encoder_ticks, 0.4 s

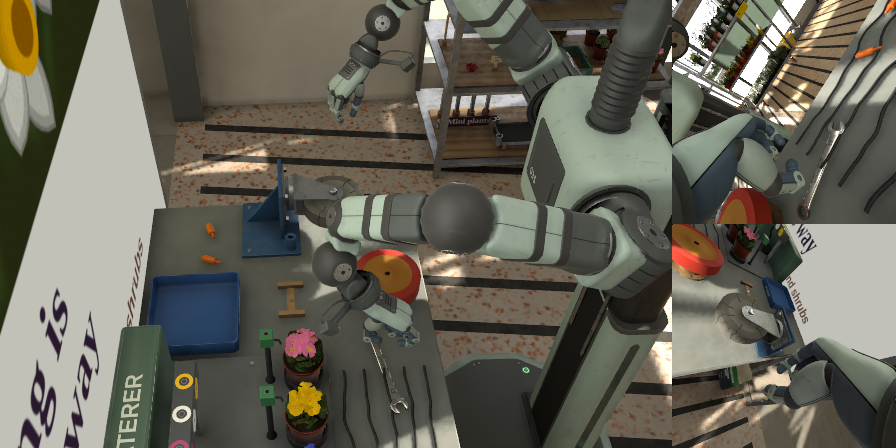R joints 140 0 -53 116 -69 -9 -51, 439 -319 182, 0 -1 -100, 80 60 0, 11, tips 13 23 105, 13 56 105, 5 37 62, -8 34 55. L joints 119 12 38 93 68 -59 142, 392 190 91, 0 1 -100, 99 -17 0, 14, tips 14 -21 90, 14 -58 91, 5 -37 62, -8 -34 56. Torso joints 763. Base. Camera 524 860 1082, -4 -69 -72, -100 4 2
3638,2053,1442,3371,1263,1942,1471,11,13,23,105,13,56,105,5,37,62,-8,34,55,3405,2183,2479,3111,2820,1380,3666,14,14,-21,90,14,-58,91,5,-37,62,-8,-34,56,763,0,0,2048

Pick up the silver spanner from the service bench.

3607,2065,1468,3353,1261,1955,1438,11,12,23,105,13,56,105,6,37,62,-8,34,55,3292,2284,2538,3078,2777,1445,3849,13,14,-21,90,14,-58,91,5,-37,62,-8,-34,56,763,0,0,2048
